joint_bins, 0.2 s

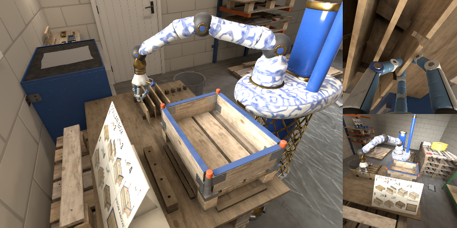R joints 27 67 -6 53 11 56 -34, 625 -305 241, 9 1 -100, 100 0 9, 17, tips 0 -2 146, 17 16 150, -18 16 150. Torso joints 585. Base. Camera 802 624 823, -28 -75 -60, -92 38 -4

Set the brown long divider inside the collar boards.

128 126 128 129 128 129 128 24 128 128 128 128 128 128 128 128 128 128 128 128 128
